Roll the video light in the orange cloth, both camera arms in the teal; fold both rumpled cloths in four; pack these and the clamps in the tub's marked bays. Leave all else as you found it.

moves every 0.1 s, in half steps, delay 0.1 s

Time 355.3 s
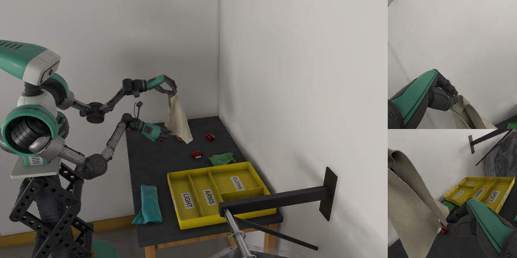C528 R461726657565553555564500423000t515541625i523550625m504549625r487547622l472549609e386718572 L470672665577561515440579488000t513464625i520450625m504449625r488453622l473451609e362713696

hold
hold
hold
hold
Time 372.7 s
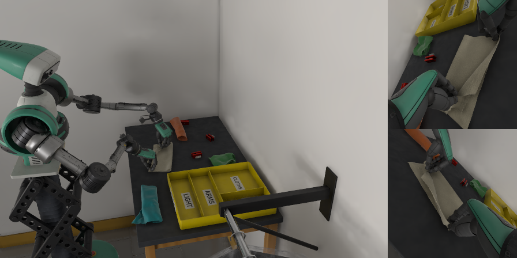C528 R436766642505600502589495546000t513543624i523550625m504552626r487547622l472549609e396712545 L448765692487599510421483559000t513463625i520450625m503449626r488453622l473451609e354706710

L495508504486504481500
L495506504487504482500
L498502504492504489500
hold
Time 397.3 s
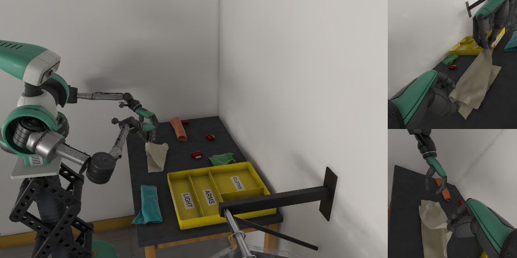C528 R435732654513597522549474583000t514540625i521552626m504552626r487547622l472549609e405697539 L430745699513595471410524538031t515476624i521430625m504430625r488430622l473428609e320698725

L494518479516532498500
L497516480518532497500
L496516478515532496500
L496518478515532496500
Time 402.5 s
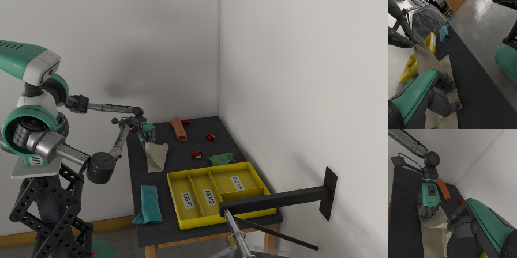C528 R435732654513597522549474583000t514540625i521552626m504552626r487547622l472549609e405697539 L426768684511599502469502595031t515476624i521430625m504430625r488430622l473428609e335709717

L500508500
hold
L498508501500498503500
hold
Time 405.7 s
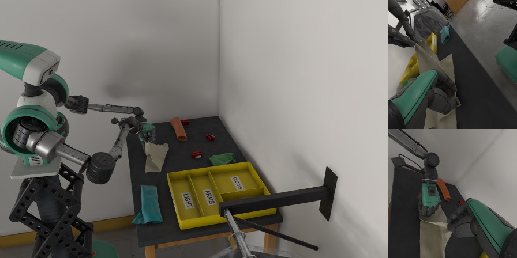C528 R435732654513597522549474583000t514540625i521552626m504552626r487547622l472549609e405697539 L426768684511599500469504595015t514470624i521438626m504441625r488441622l473439609e335709716

L498508501t500494500i500506500m500505500r500506500l500505500
L498508501t500494500i500501500m500505500r500506500l500505500
Lt500494500m500506500r500506500l500505500
Lt500494500m500506500l500505500
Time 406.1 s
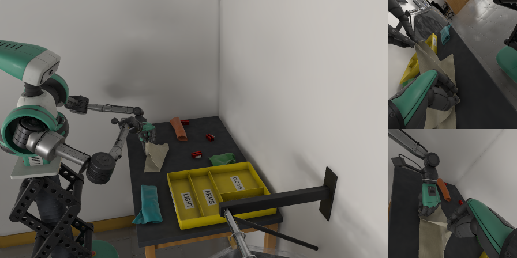C528 R435732654513597522549474583000t514540625i521552626m504552626r487547622l472549609e405697539 L426768683511599499469504595003t515463625i521442626m504448626r488449622l473447609e335709716

Lt500494500i500499500
L498506501t500492499m500502499
Lt500492499
L498508501t500492497i500503499m500504498
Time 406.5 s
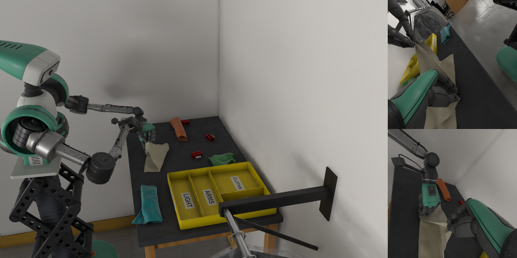C528 R435732654513597522549474583000t514540625i521552626m504552626r487547622l472549609e405697539 L426768683511599500469504595000t515460626i521442626m504449627r488453622l473451609e335709716

L498508501t501487495i500507498m500507497
Lt502481492i499510497m501509496
Lt501482492
hold
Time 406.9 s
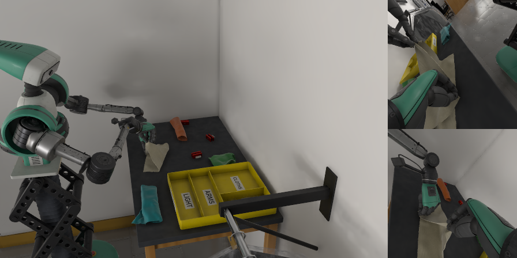C528 R435732654513597522549474583000t514540625i521552626m504552626r487547622l472549609e405697539 L426768683511599500469504595000t517455624i521446625m504450626r488453622l473451609e335709716

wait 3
L500500503
L501490504
L503480508
L506472508t499486494
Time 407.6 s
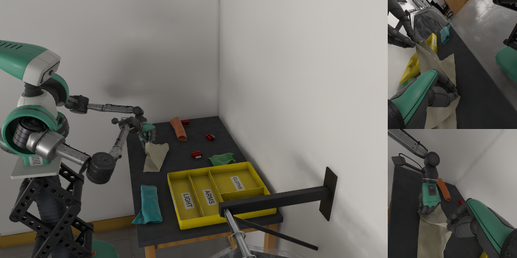C528 R435732654513597522549474583000t514540625i521552626m504552626r487547622l472549609e405697539 L426767684511599500469503595000t518454623i521445625m504451626r488453622l473451609e335709716

L507470510
L507472512
L507478512
L507486510
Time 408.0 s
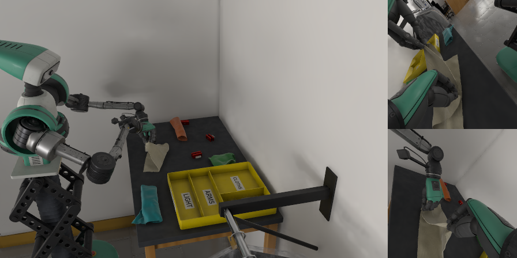C528 R435732654513597522549474583000t514540625i521552626m504552626r487547622l472549609e405697539 L428761686511599500469503595000t518454623i521445625m504451626r488453622l473451609e336707717

L504494505
hold
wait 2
R503500498498498501500 L504490505
R509500496498496501500 L509480508
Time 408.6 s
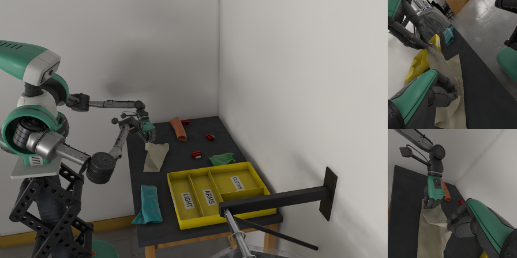C528 R435732654513597522549474583000t514540625i521552626m504552626r487547622l472549609e405697539 L429760687511599500469503595000t518454623i521445625m504451626r488453622l473451609e337707718

R518502494497494502500 L518470514499500498500
R520504493497494502500 L524466515
R524502492497492502500 L526464515497502500500
R524502492497492502500 L527464512
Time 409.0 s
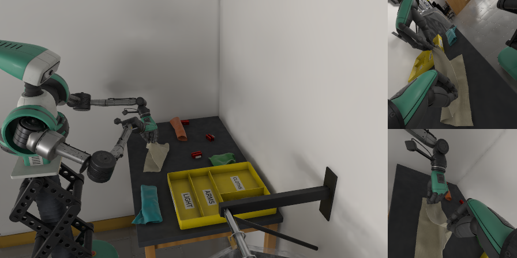C528 R438732653511597520547477585000t514540625i521552626m504552626r487547622l472549609e406695539 L432755690511599499469504595000t518454623i521445625m504451626r488453622l473451609e339706718

R526504491496492501500 L530466510499502498500
R526506491496492501500 L532468506500502497500
R528508491496492501500 L533468508499502496500
R528510491495492504500 L535468506
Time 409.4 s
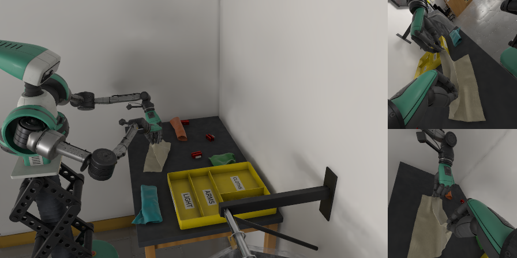C528 R443733651509598518542480589000t514540625i521552626m504552626r487547622l472549609e407693539 L438748692512599498470505595000t518454623i521445625m504451626r488453622l473451609e346704716

R530512493495492504500 L538472507499502496500
R531514492496492501500 L539480508
R533518490496492501500 L540488507500502497500
R532520493494492502500 L542494506499502498500
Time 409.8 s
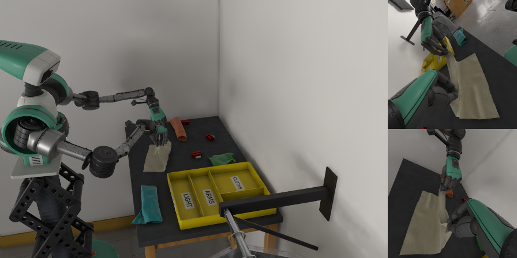C528 R448735650506599516537483591000t514540625i521552626m504552626r487547622l472549609e408692541 L444743693514599498472506596000t518454623i521445625m504451626r488453622l473451609e353702714

R531522494494492502500 L541498504
R526522495494492502500 L537500502499502498500
R522520496496494501500 L530500500
R518514497497494500500 L523500500499500498500
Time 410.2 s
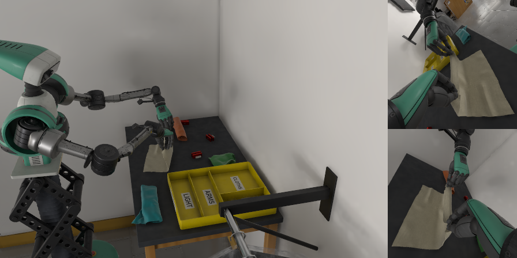C528 R454740648504599512532487594000t514540625i521552626m504552626r487547622l472549609e409692545 L453742694515599497473507596000t518454623i521445625m504451626r488453622l473451609e362700709

R509508498 L513498500
hold
hold
hold
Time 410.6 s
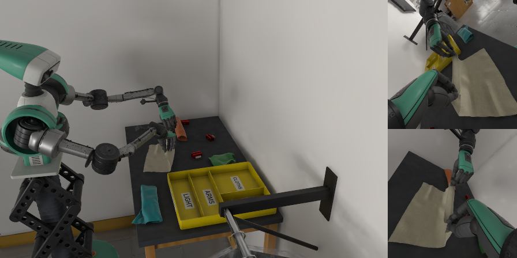C528 R457742648503599511529489595000t514540625i521552626m504552626r487547622l472549609e409692547 L457742694516599496473508596000t518454623i521445625m504451626r488453622l473451609e365698707

hold
R490502500498500501500 L491502502500502500500
R480504500e501494494 L482506503501504502500
R468508501497498500500 L472510506501504502500
R464510502497498500500 L468510504501504502500
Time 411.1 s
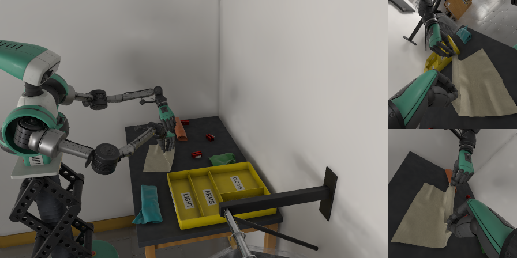C528 R455743648502599510529490595000t514540625i521552626m504552626r487547622l472549609e409692546 L456743695515599496474508596000t518454623i521445625m504451626r488453622l473451609e364699708

R460516503497498502500 L465514504500504503500
R461516502497498502500 L465516504500506503500
R464518499 L465520504
R466520498497498500500 L467522502502504503500
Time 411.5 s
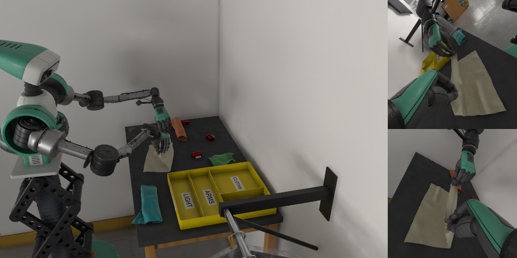C528 R448746648502600508527492596000t514540625i521552626m504552626r487547622l472549609e408693544 L449746695514599496477507597000t518454623i521444625m504451626r488453622l473451609e359701710

R467524500 L468524501502504503500
R466526501498496501500 L468526501502504503500
R469528498 L470528503501504502500
R472528499498498501500 L471526502500504500500
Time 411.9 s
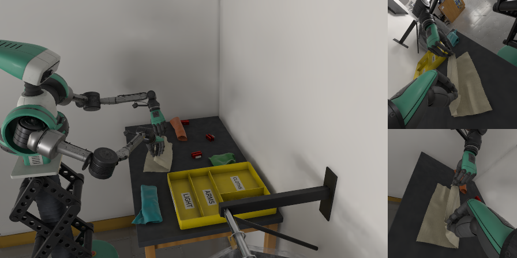C528 R441751648502600507526493596000t514540625i521552626m504552626r487547622l472549609e407695543 L442751696512599497480505598000t518454623i521444625m504451626r488453622l473451609e353703713

R476528498496498501500 L474526502500504500500
R477526500 L478526501500504500500
R482520499 L484522502500504500500
R487516500 L488516501
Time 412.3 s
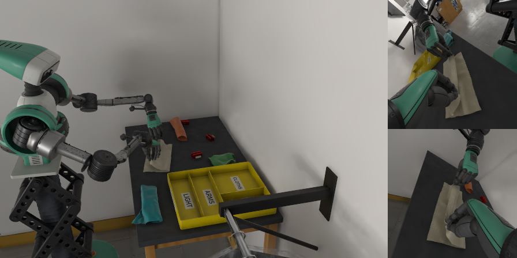C528 R436756648501600505525495597000t514540625i521552626m504552626r487547622l472549609e406697543 L437756696512599497483505598000t518454623i521444625m504451626r488453622l473451609e349705714

R494510499500498500500 L493510500501502502500
hold
L500500500500500500500
hold
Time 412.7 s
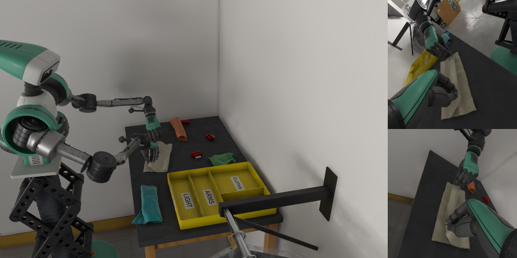C528 R434759648501600505524495597000t514540625i521552626m504552626r487547622l472549609e405699543 L435759696511599497484505599000t518454623i521444625m504451626r488453622l473451609e348706714

hold
R497500500 L496500501
R492504499 L493504500
R487508500e500500497 L488508501e489498508
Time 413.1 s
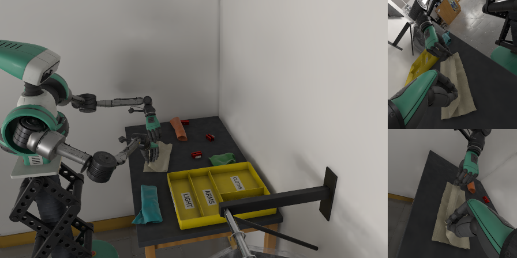C528 R434759648501600505524495597000t514540625i521552626m504552626r487547622l472549609e405699543 L435759696511599496484505599000t518454623i521444625m504451626r488453622l473451609e348706714

R486508501e500500497 L486510501
R486508501e500502497 L484512499
R486510501 L484512499
R489508498 L487508500
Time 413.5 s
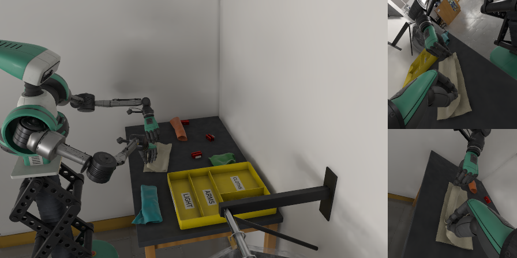C528 R432760648501600505524495597000t514540625i521552626m504552626r487547622l472549609e405699542 L432761696511599496484505599000t518454623i521444625m504451626r488453622l473451609e345706715

R493506498 L491506502
hold
hold
R500500500
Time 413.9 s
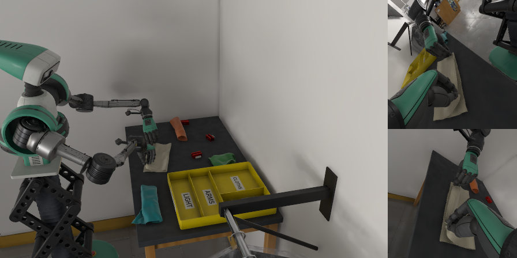C528 R430762648501600505524495597000t514540625i521552626m504552626r487547622l472549609e404700542 L430762696511599496484505599000t518454623i521444625m504451626r488453622l473451609e343707716

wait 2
R499498498t502517493i499491496m500495497r500502500l500502500 L498500501t499489495i500506497m500504497r499498500l499498500
R499498496t501503497i500503499m500505499r499511501l499508501 L500500503t498503499i500497499m500494499r499489501l499494501
R500498493t501487500i500515501m500516500r498523502l499519501 L499498506t497518501i500488500m500482499r499479500l498482501
R500498493t501481500i500518500m500513499r500517500l500518500 L500498507t497524502i500486501m500478501r500479500l500480500
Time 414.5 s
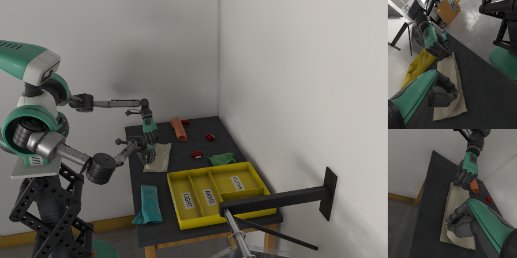C528 R430762648501600505524495597000t514541624i521553626m504554626r487550622l472552610e404700542 L430763697511599496484505599000t518453623i521443625m504449626r487449622l472448609e343707716

R498498494t501482501i500515499m500514500r502509499 L499498506t498522502m500484500r501487499l501486499
R499498496t500491500i500507499m500507500r501506498l501507499 L501498504t500510500i500495500r501494499l501492499
R499500496l501505499 L499498506m500499499l500496500
R499500496r500504500 L499500506r500499500l500497500
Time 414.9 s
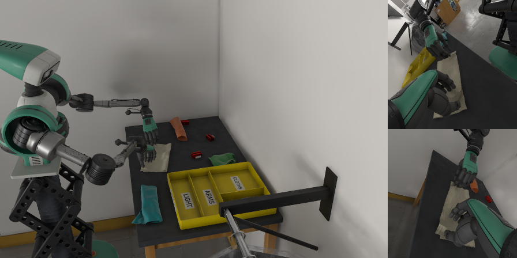C528 R430762647501600505524495597033t515523624i521571625m504570625r488568622l472570610e404700540 L430762698511599496484505599034t515478625i521429626m504428626r487429622l472429609e343706716

R500500493501502502500 L499500506
R500498493 L501498504
R500498493 L501498504
R499498496 L499498506
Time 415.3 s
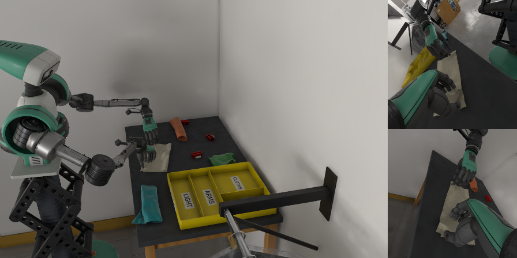C528 R430762646501600505525495597035t515522624i521572625m504571625r488572622l473574609e404700539 L430762699511599496484505599034t515478624i521429625m504428625r487428622l472426609e343706716

R499500496 L499500506
R499500496 L499498506
R499498496
hold
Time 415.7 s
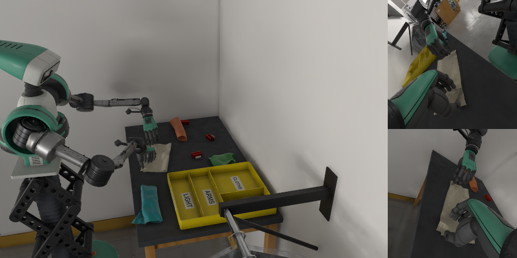C528 R430762645501600505525495597035t515522624i521572625m504571625r488572622l473574609e404700538 L430762700511599496484505599034t515478624i521429625m504428625r487428622l472426609e344706716

hold
R500500500
hold
R501496502500498500500t500495500i500505500m500506500r500505500l500506500 L500492503498494501500
R505488506500496500500t500492500i500508500m500508500r500508500l500507500 L498478507498486501500
R510480513499494498500l500506500 L497462512497478502500
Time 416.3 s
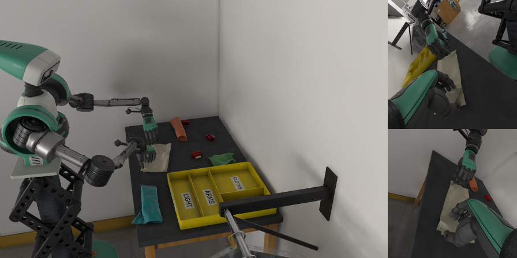C528 R430761644501600505524495597037t515521624i521573625m504573625r488573622l473575609e404700538 L430762700511599496483506598034t515478624i521429625m504428625r487428622l472426609e343706716

R512476519499494498500i500503500l500503500 L495450516494472502500
R514478522497494500500t500499500 L492448519491466502500
R515484524497494500500 L492448519493464500500
R516490528499492498500 L490450517493464500500
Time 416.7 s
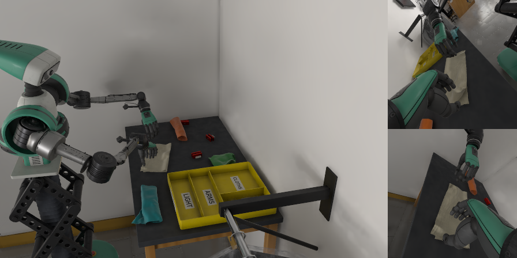C528 R432757648501600504520496598050t515514624i521579625m504579625r488580622l473581609e406697542 L429753703510599495465509593034t515478624i521429625m504428625r487428622l472426609e337703720

R517496530500492500500 L489450516492464499500
R516500531498492501500 L486452515492464496500e446466525
R515500534499492498500 L485454516492466496500e444458525
R518500537499492498500 L482456516492466496500
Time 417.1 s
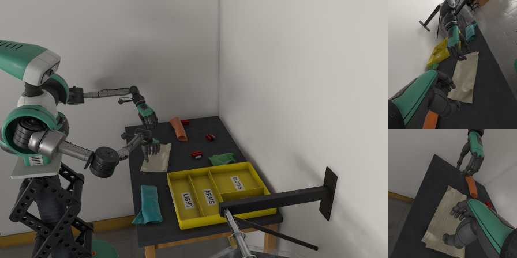C528 R435756653500600503515497599050t515514624i521579626m504579625r488580622l473582609e407697549 L427743706513599492442514580034t515478624i521429625m504428625r487428622l472426609e327698725

R519500538500492500500 L480458513492466496500
R519500538500492500500 L478460511492466496500
R517500540499492498500 L478462511492466496500e448434517
R517502540499492498500 L478466507492470496500e452460506
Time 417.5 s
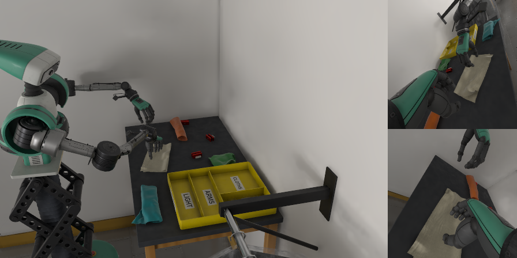C528 R439756661500600503509497600050t515514624i521579626m504579625r488580622l473582609e406696560 L423734709518598491425520563034t515478624i521429625m504428625r487428622l472426609e316687729

R517502540500494500500 L478472504492472496500e451494494
R518504537500494500500 L478476507493474498500
R513504530 L480480507494478499500
R507502522500496497500e494488535 L486486505497484500500
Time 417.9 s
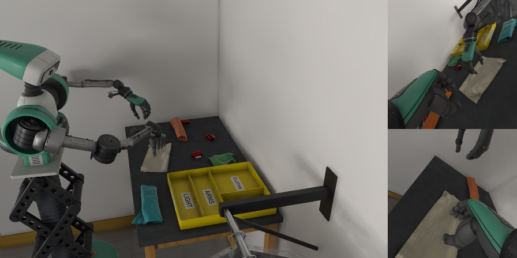C528 R442757669500600502503498600050t515514624i521579626m504579625r488580622l473582609e404695572 L419728710522597489414525545034t515478624i521429625m504428625r487428622l472426609e306684729

R506500511 L492494503
L497498500500498500500
hold
hold
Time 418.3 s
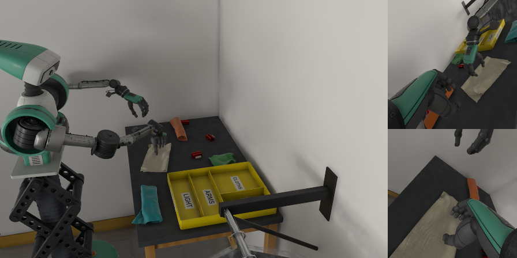C528 R444757672501600502501498600050t515514624i521579626m504579625r488580622l473582609e403693577 L418726711523597490411526539034t515478624i521429625m504428625r487428622l472426609e303686728

R497510500
R496520498
R496526498
R498526497498502501500
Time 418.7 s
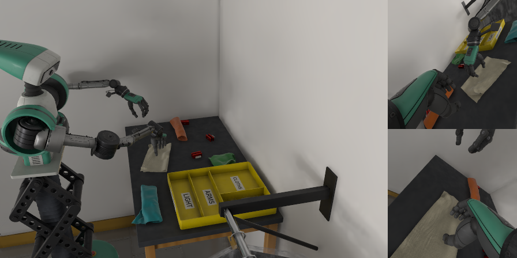C528 R443759672501600502502498600050t515514624i521579626m504579625r488580622l473582609e403694577 L418726711523597489411526539034t515478624i521429625m504428625r487428622l472426609e303686728

R496528498
R496526498
R499516498
hold
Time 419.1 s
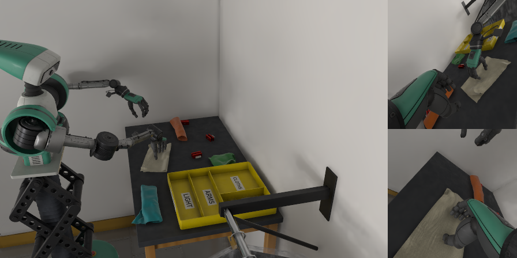C528 R443765671500600501502499600050t515514624i521579626m504579625r488580622l473582609e401696578 L418726711523597489411526539034t515478624i521429625m504428625r487428622l472426609e303686728

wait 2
R500500500
R500504500
R500506500
R498508501
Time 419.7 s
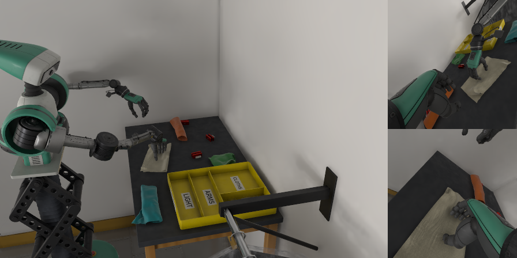C528 R443766671500600501502499600050t515514624i521579626m504579625r488580622l473582609e400697579 L418726711523597489411526539034t515478624i521429625m504428625r487428622l472426609e303686728

R500506500
R500508500
hold
hold
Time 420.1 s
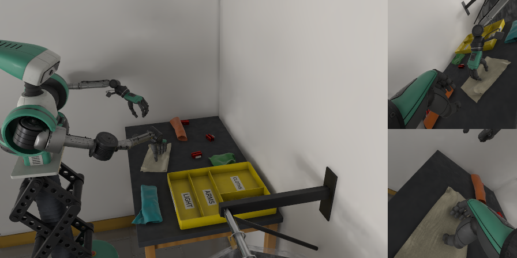C528 R443767672500600501503499600050t515514624i521579626m504579625r488580622l473582609e400697580 L418726711523597489411526539034t515478624i521429625m504428625r487428622l472426609e303686728

hold
Rt500503500i500497500m500497500r500497500l500497500
R500506497t500505500i500495500m500495500r500495500l500494500
R500508497i500495500m500495500r500495500
R499508498503500500500t500505500i500494500m500495500r500495500l500494500
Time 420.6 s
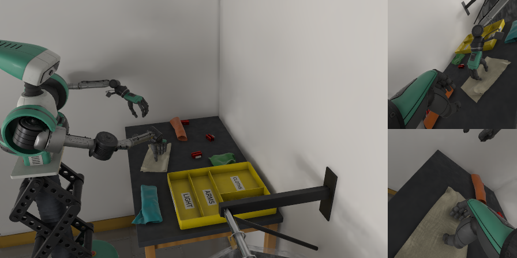C528 R443767671500600501503499600046t515515624i521576626m504576625r488576622l473577609e400697580 L418726711523597489411526539034t515478624i521429625m504428625r487428622l472426609e303686728

Rt500505500i500495500m500495500r500495500l500495500
Ri500494500m500495500r500495500l500495500
R502508499t501505500i500494500m500495500r500495500l500495500
Rt501506500i500494500m500495500r500495500l500495500
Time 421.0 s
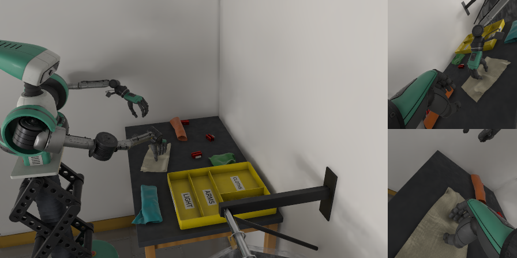C528 R442767671500600502503498600038t514516624i521569626m504570625r488570622l472571609e400697580 L417726711523597490411526539034t515478624i521429625m504428625r487428622l472426609e303686728

Ri500494500m500495500r500495500l500495500
Rt500506500i500494500m500495500r500495500l500495500
Rt500506500i500494500m500495500r500495500l500495500
Rt500506500i500494500m500495500r500494500l500495500
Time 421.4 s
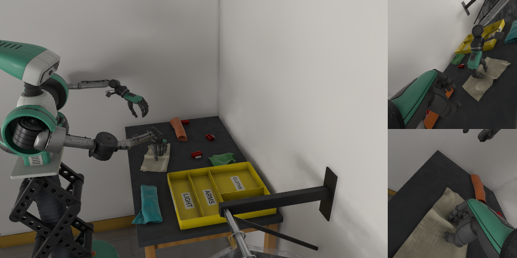C528 R443767671500600502503498600029t515519624i521562626m504564625r488565622l472565609e400697580 L417726711523597489411526539034t515478624i521429625m504428625r487428622l472426609e303686728

Rt500507500i500494500m500495500r500494500l500495500
R499506498t500507500i500493500m500495500r500494500l500495500
R499508498t500507500i500493500m500495500r500494500l500495500
Rt501508500i500493499m500495500r500494500l500495500
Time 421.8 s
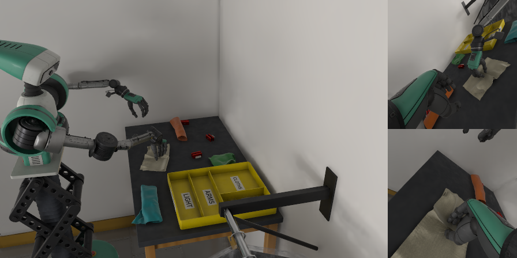C528 R443767671500600502503498600015t514526625i521554626m504557626r488556622l472558609e400697580 L418726711523597489411526539034t515478624i521429625m504428625r487428622l472426609e303686728

Rt501508500i500493498m500495500r500494500l500495500
Rt501503499m500494499r500494499l501495500
Rm500494499r500495499l501495500
R500508500t501505499i500499500m500496500
